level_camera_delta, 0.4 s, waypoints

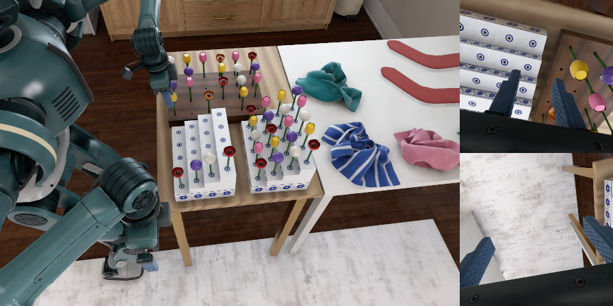R -129 627 223, 0 100 0, -12 0 99, 110. L -157 736 691, 14 99 1, -13 1 99, 39. Base. Camera 945, 3 83 56, 100 -3 0

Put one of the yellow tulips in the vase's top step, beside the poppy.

R500500500500500500500 L492526571501500499500 B500500500
